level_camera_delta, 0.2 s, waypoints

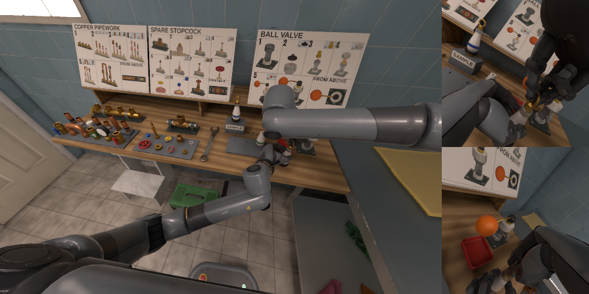R 264 383 392, 9 100 2, 97 -9 22, 0, tips 17 40 123, 24 52 124, 6 50 124, -14 43 56. L 257 444 383, 89 38 24, 26 0 -96, 21, tips 17 -27 123, 25 -63 125, 6 -66 124, -14 -43 57. Camera 515, 0 73 69, 100 0 0

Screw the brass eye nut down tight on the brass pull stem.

R500500502500508500500t507526488i499486494m500487492r500499500 L500504502499500501486t502472491i499516494m500513494r500500500
